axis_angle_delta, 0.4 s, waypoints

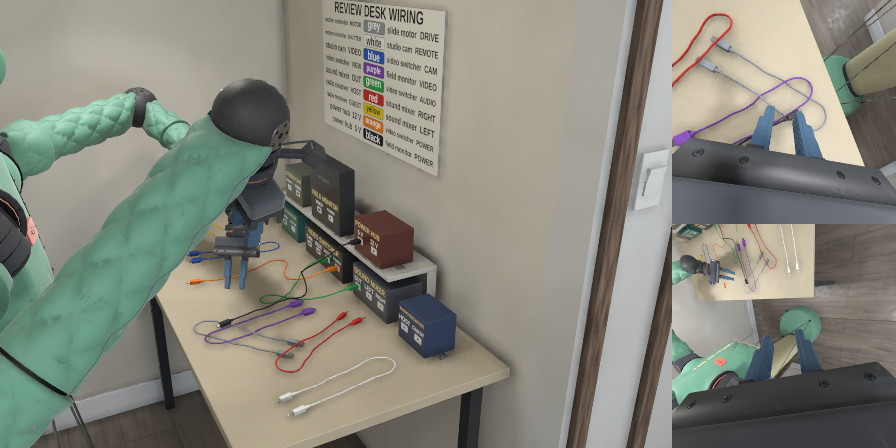R 437 -566 546, 8 52 -85, 16 -85 -50, 30. L 587 67 119, -28 -44 -85, -85 53 0, 26. Base. Camera 200 -1352 890, 40 83 -39, 90 -44 -1

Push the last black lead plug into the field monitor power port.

right position: 0.1 -0.1 -0.1
left position: 2.4 0.7 -3.7; rotation: -0.17 0.19 -0.97 35.2
base: 0.0 0.0 0.0
